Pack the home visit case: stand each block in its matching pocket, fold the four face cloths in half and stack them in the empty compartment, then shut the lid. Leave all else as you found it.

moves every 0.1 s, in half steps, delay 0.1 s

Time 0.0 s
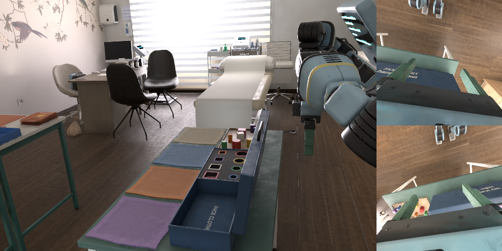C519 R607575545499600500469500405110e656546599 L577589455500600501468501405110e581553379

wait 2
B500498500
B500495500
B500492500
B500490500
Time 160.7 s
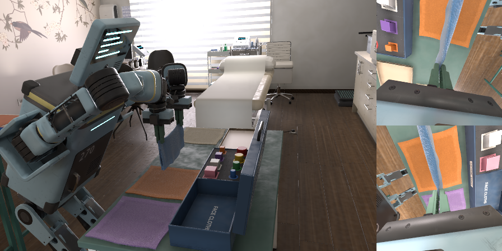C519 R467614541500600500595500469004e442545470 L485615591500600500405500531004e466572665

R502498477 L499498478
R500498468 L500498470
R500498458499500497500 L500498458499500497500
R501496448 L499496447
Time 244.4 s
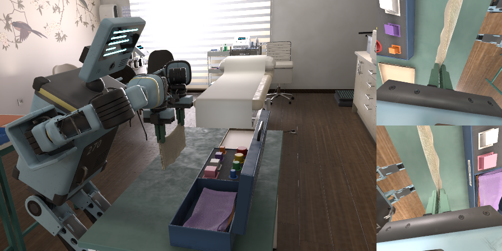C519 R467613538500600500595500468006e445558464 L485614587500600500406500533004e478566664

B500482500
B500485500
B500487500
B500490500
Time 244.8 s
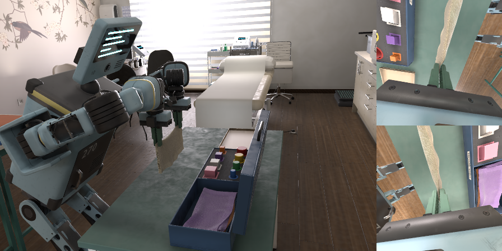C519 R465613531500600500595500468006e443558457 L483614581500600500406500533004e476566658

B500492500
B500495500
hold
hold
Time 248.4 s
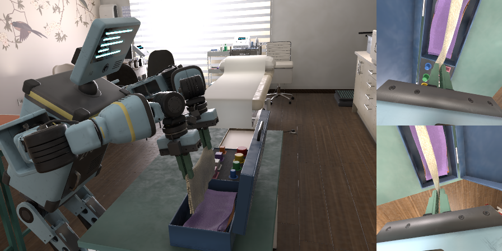C519 R495609456519598494593479471006e418568422 L511609506519598494407520530004e484560585

hold
hold
hold
hold
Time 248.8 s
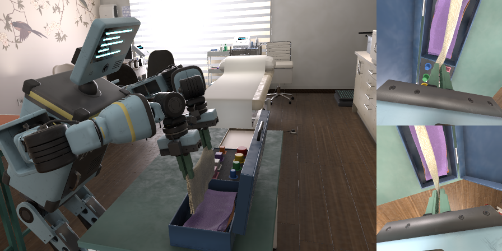C519 R495609456520598494593479471006e418568423 L511609506519598494407520530004e484560585

hold
hold
hold
hold
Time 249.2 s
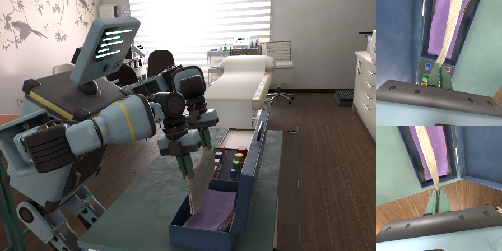C519 R495609456520598494593479471006e418568422 L511609506519598494407520530004e484560585

R504502499 L506500500499500497500
R511504500501500498500 L513504498
R522508497 L522508497499498497500
R529512495499500497500 L530512493499498496500
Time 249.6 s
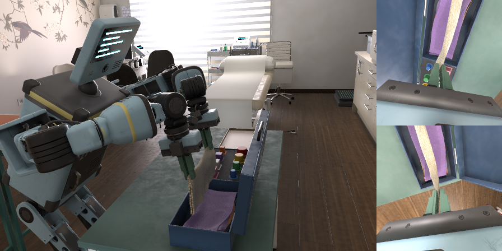C519 R498610455520598494593479471006e419568423 L514610506520598493407521529004e484561585

R538514494498500495500 L539514492499500496500
R542516494 L542514494498500495500
R542518494499500496500 L544516494498500493500
R541518493499500496500 L542518494
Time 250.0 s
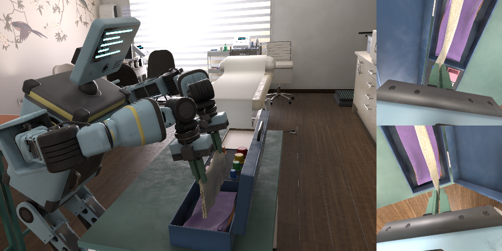C519 R507613454523597493593476471006e424570427 L523614505524597493407525529004e484565581

R537520492 L537520492499500496500
R532524492499500497500 L535522491
R528526493 L530526492499500497500
R524526491 L525526494
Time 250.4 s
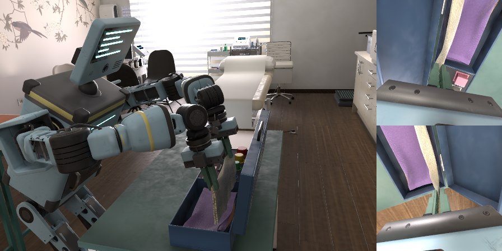C519 R514618452524597493592474471006e429573430 L531619503525597492408526529004e483569577

R519528494 L519526494
R514526496 L515524495
R505522498 L507522498
R497520501499500497500 L498520499
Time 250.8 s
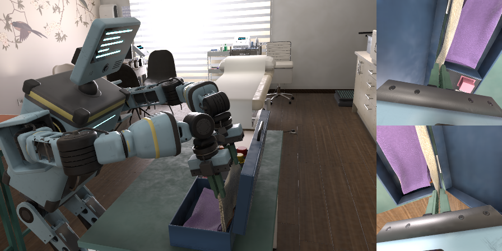C519 R517624451525597493592474471006e431576431 L534624502525596492408526529004e483573574

R490516503 L490518503499500497500
R485514505499500497500e488496487 L485516505
R481516506499500496500 L483516507499500496500e509496522
R481514506499500496500 L481516506499500496500e507492523
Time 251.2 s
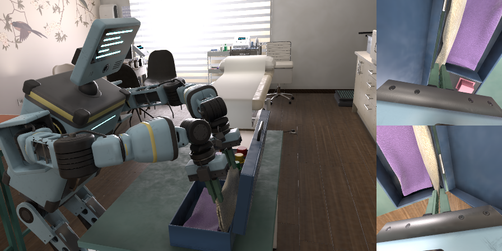C519 R514628453527596492592472471006e428576428 L531628503527596492408528529004e485573578

R479514505499500496500 L481514506498500495500e507490522
R478518507499500497500 L478518507
R479516505499500496500 L478514507499500496500
R481514506499500496500 L478514507498500495500
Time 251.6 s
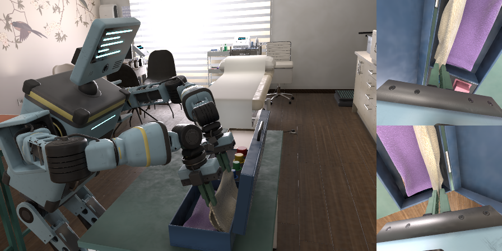C519 R510631454530595491591468472006e424577425 L526631504531595491410532528004e486572583

R479518505498500495500 L478518507498500495500
R478518507498500495500 L480518508498500493500
R479518505498500493500 L481518506498500493500
R479518505498500493500 L481518506498500493500
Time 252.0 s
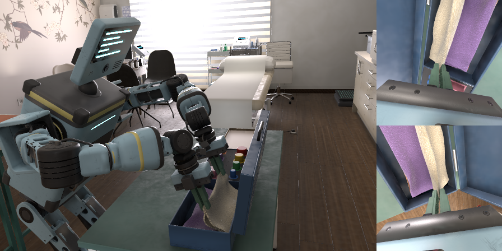C519 R505635455535593489589464472006e420579422 L522635506535593489411537528004e487571587

R478518507498500495500 L479520505498500495500
R480518508498500495500 L479520505498500495500
R481520506498500493500 L480520508498500493500
R482520504500500494500 L481518506498500493500
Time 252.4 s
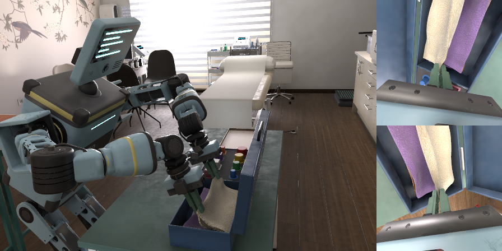C519 R501639457539591488587459473006e417581419 L517640507539591488413541527004e488572589

R481518506499500496500 L481516506498500493500
R483516507498500495500 L481516506
R483516507498500495500 L483516507499500496500
R483516505498500495500 L483518505498500493500
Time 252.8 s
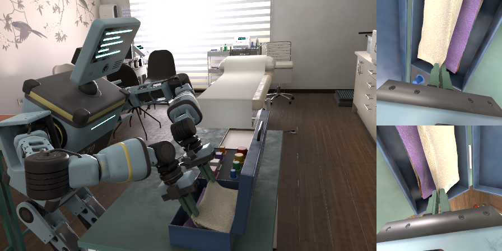C519 R497643458543589487585455473006e414583417 L513643508543589487415545526004e488572590

R482516504498500493500 L483518505498500493500
R482516504 L483516505498500495500
R485516505499500496500 L485514505498500495500
R488512504498500495500 L488512504499500496500
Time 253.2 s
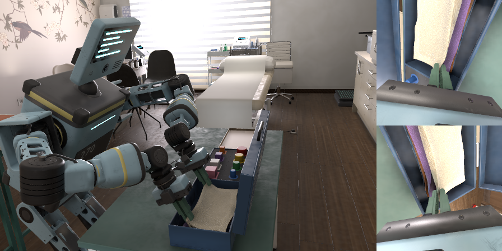C519 R493647459546587486583452474006e412585416 L510647509547587485417549526004e489573590

R490508503 L492510504499500496500
R495506502 L495506502
hold
R500500500 L500500500
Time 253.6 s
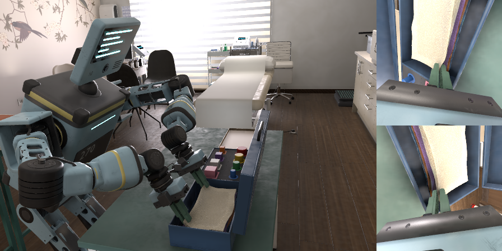C519 R492648459547587485583450474006e411586415 L508648510548586485418550526004e489573590

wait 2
R500500500501500498500
R500500500501500498503 L500498500500500500510
R500498500 L500498500500500500505
R501496498500500500506 L502496501
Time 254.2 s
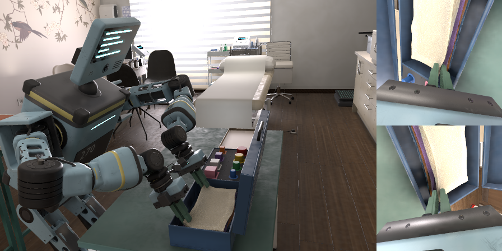C519 R492648459548586485582450474008e411586415 L508648510548586485417550526014e489573590

R501496498 L502496501500500500497
R502496501 L500496500502500501507
R500492500 L497492501
R497488501499500502500 L496488501501500503500
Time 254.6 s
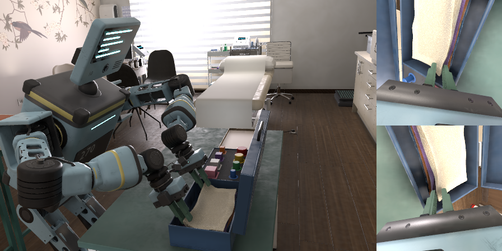C519 R492647459548586485582450474014e411586415 L509647510548587486417550526016e489572590

R495484502501500504500 L496486501
R493482502501500504503 L495484502501500504500
R491482501501500504500 L490480503500500506500
R490478503502500507500 L489476502502500507500
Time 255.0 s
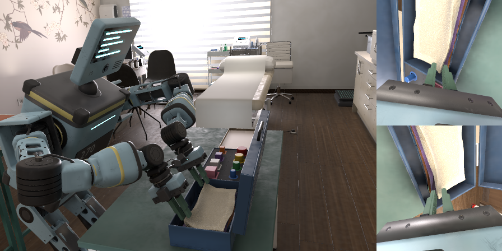C519 R491643459546588485584452474017e410584415 L507644510545588486416547526016e488571591

R488474504504500508500 L486474504504500508500
R485470505503500510500 L486472504503500510500
R481468506504500514500e499474502 L482468504504500512500e495478502
R478464507505500515503 L478464507505500515504
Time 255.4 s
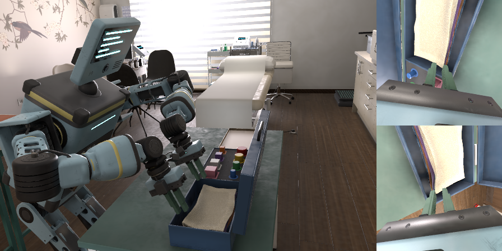C519 R488637461540591488587458473017e410579415 L504638511539591488413541527016e488567592

R472464507504500512500 L473464510504500512500
R470466508501500509507 L470464508502500507506
R467466510 L467468510
R468470508500500500500 L467470510
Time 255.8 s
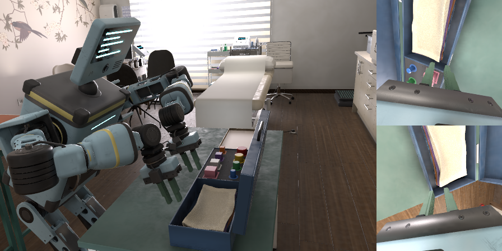C519 R481630462532594490590466472024e408576415 L498630513533594490410534528024e487562594

R477478507 L476478509
R485488505 L485486505
R493494502 L493494502
L498498499500500500503
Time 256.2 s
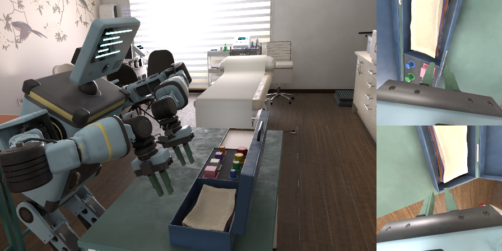C519 R477625464533594490590465472024e405574414 L493626514533594490410534528024e486560595

hold
hold
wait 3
R502500501 L506494502501500498500
R504502499 L512486502499500497500
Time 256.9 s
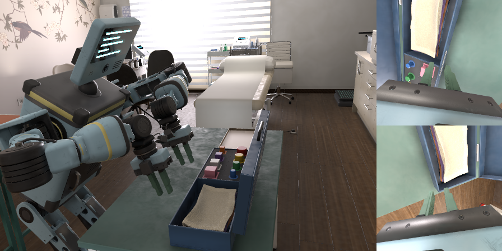C519 R477625464533594490590466472024e406574414 L493625514533594490410534528027e486559595

R507502498 L522472503498500495500
R509504499500500500496 L532460505497500490500
R513504498 L540450508497500490500
R514506496500500500494 L546444508498500489500
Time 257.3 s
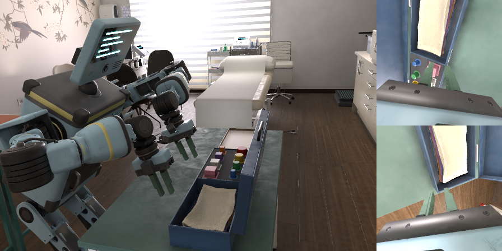C519 R478626463533594490590466472020e407575414 L499618515538592488412539528027e485556599

R515506499 L549442506496500488500e492474518
R515506499500500500497 L549442506496500488500e492476518
R516506501 L550446503496500488500e492480512
R518508504 L554448498496500486500
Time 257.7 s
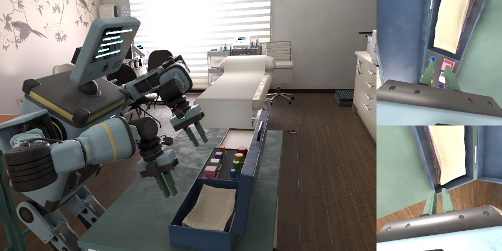C519 R481627463533594490590466472015e408575415 L508607517545588486416547527027e484552602

R522510510501500503500 L557450494496500486500
R528514518502500505496 L559454489495500485497
R533518526502500507500e542498525 L562456486495500485500
R535520533504500508500e548498532 L560458485496500486500
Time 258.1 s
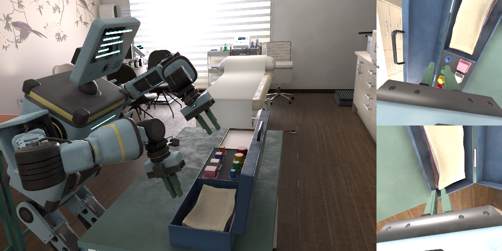C519 R487630466530595491591469472011e416576419 L522595515555582483422557525024e483550601

R535520533504500508500 L560458485496500486500
R533522533503500510500 L560462487496500488500
R532520530502500507500 L556472486496500488500
R528522529502500507503 L554484485496502488500
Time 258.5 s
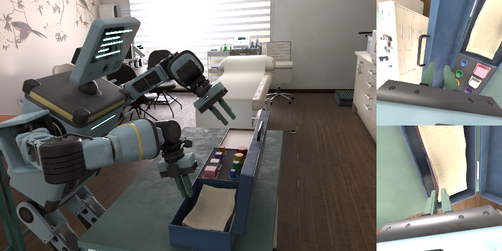C519 R495634474523597493593476471011e426577427 L536586512562576481427565523024e482550597

R521524520 L552496484
R513524511501500503495 L550504485498500495500
R507524505 L543508485498500493500
R501522503 L536506487
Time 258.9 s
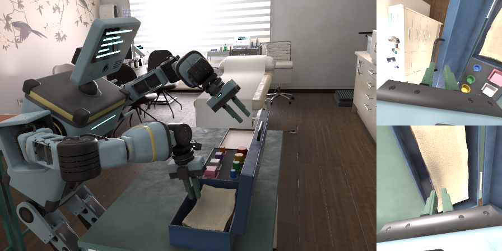C519 R499639477520598494593479471008e430579430 L546585510565573480430568522024e483553593

R497516501 L526504492499500497500
R498510499 L515504495499500497500
L507500498
hold
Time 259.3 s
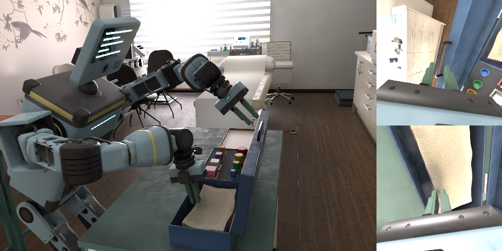C519 R499643478520598494593479471008e431581430 L552587507567571479433571522024e483556589

L500500500
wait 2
R500502500
R500504500
R500508500
R499510502
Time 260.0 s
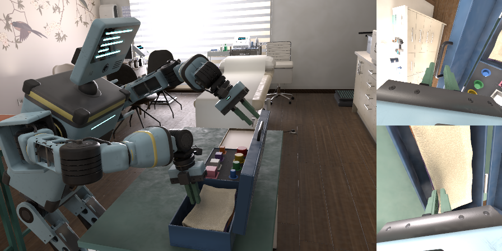C519 R499643477520598494593479471008e431582430 L552587507568571479433571522024e483556589

R499510502
R497510501
R498512499
R498512499
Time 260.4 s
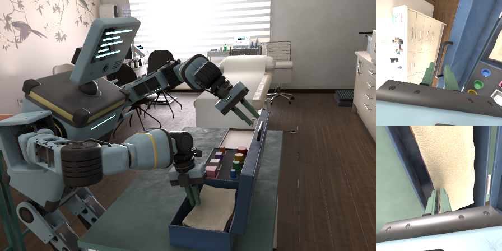C519 R499646478520598494593479471008e431583430 L552587508567571479433571522024e483556589

R500510500
R500510500
R498510499
R498510499
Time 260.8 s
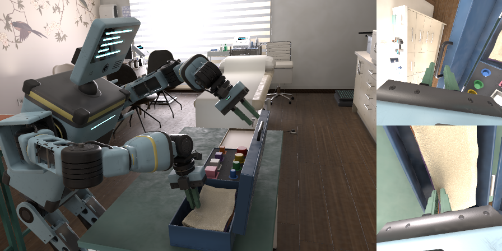C519 R498648478520598494593479471008e431584430 L552587508567571479433571522024e483556589

R497510501
R499512502
R499512502
R498512499
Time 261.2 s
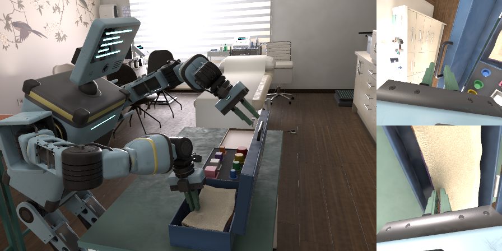C519 R498650478520598494593479471008e431585430 L552587508568571479433571522024e483556589

R498510499
R498510499
R500508500
R500506500
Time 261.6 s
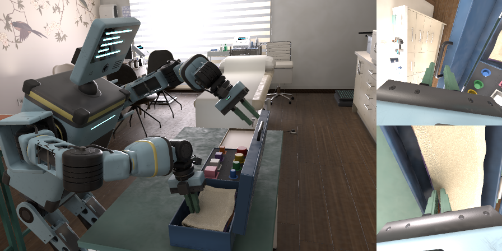C519 R498653478520598494593479471008e431586430 L552587508568571479433571522024e483556589

R500504500
hold
hold
R500498500
R500494500
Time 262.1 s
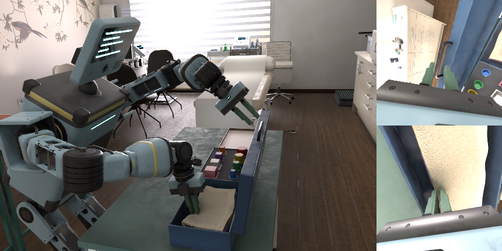C519 R498653478520598494593479471008e431586430 L552587508568571479433571522024e483556589

R498486499e498484499
R497478501
R497470501
R496466501
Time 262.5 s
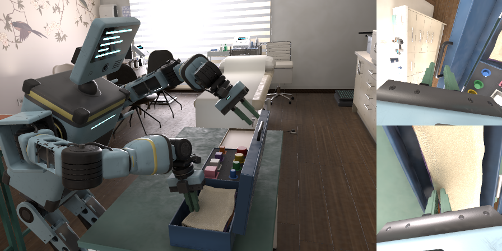C519 R497649478520598494593479471008e430583430 L552587507568571479433571522024e483555589

R494462500500498500500
R489462500499496502506
R482458498501492503500
R474456495501486504516
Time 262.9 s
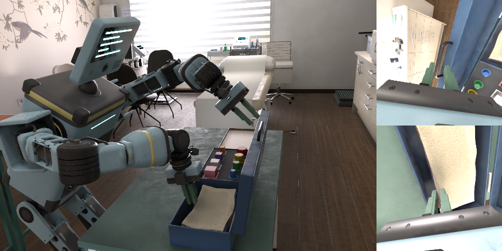C519 R495641478520598494594480473014e428579428 L552587508567571479433571522024e483555589

R463454491500480506500
R455454491501476509510
R449452489500474511500
R443452487500472511509
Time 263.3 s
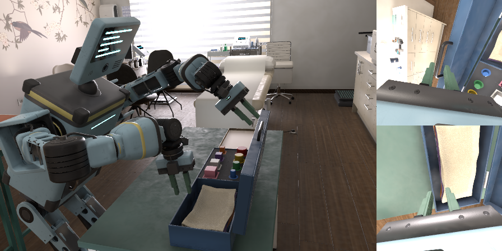C519 R486631476515599498598485488034e422575423 L552587508568571479433571522024e483555589

R442454484500470511500
R439460481501472509510
R437464480501472509500e454486475
R433470479499472508510e453488477
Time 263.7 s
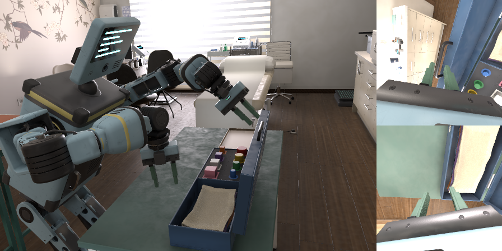C519 R473621472509600501599491510053e412572418 L552587508567571479433571522024e483556589

R432472476497474508500e449492476
R433472474498474506509
R434474477500474506500
R436474478500474506506
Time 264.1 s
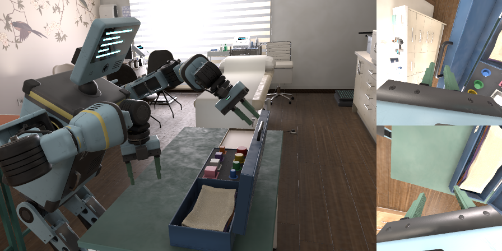C519 R460615468505600500596495528072e403571414 L552587508568571479433571522024e483556589

R446478479498478506500
R457482483498482506500
R472488490499488504500
R483494494499494502500
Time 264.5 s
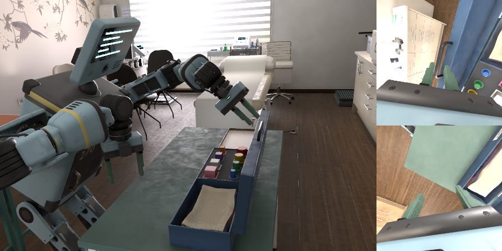C519 R447610463501600500589499545078e393571410 L552587508568571479433571522024e483556589

R491498497
R498498499500500500503
R500500500
hold
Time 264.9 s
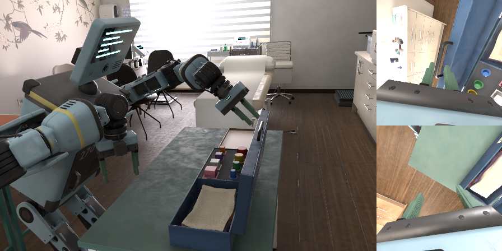C519 R445609462501600500588500547081e392571410 L552587508567571479433571522024e483556589

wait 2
L503502499
L507506498500500500497
L511512498
L515516495498498499497
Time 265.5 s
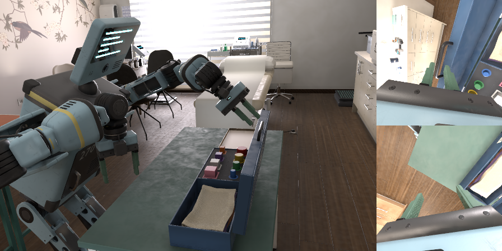C519 R445610462501600500588500547081e392571410 L553587507567571479433571522023e483556589

L517518493
L517516493500500500500
L517516495
L514516496
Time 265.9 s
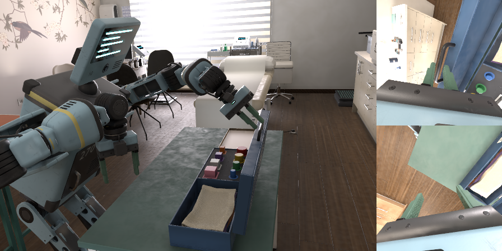C519 R445610462501600500588500547081e392571410 L557591506568571479432571521020e484560585

L512514496
L512510496
L508508496
L504504499
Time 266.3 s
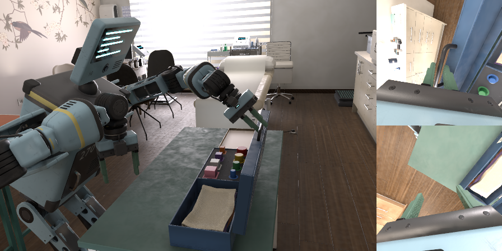C519 R445610462501600500588500547081e392571410 L559594505568571479432571521020e484562583

hold
L500500500
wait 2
L500500500500500500496
hold
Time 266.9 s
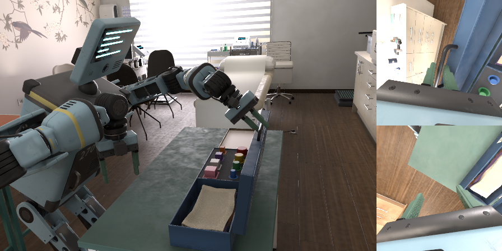C519 R445610462501600500588500547081e392571410 L560594505568571479433571521019e484562583

L500500500500500500496
hold
L500500500500500500497
hold
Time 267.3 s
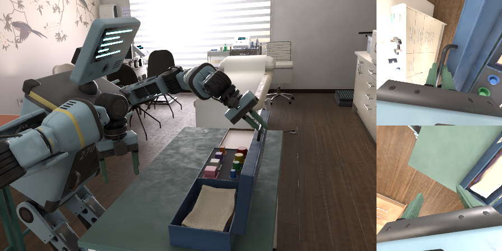C519 R445610462501600500588500547081e392571410 L560595505568571479432571521010e484562583

L503498499500500500497
hold
hold
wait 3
L500498500498500499500
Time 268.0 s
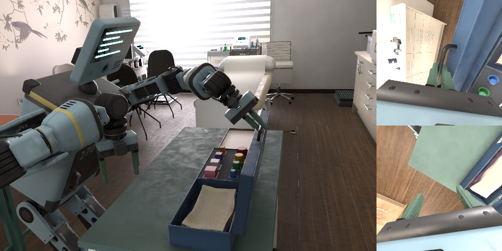C519 R445610462501600500588500547081e392571410 L560595505567571479432571521010e484562583

L495496502
L486496504
L478494507499500497500
L469494510
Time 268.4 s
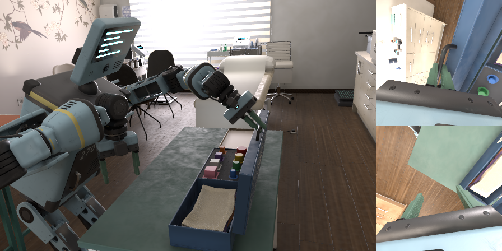C519 R445610462500600500588500547081e392571410 L558594506568570479433571521010e484561585

L464496513499500497500
L459498513497500497500e500476536
L457500515497500497500
L457502515499500497500
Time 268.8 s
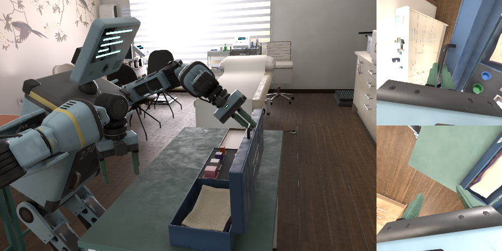C519 R445610462501600500588500547081e392571410 L549593508571567477436575520010e484556594

L459504515499500497500
L459508515499500497500
L458510517
L458512517500500500500
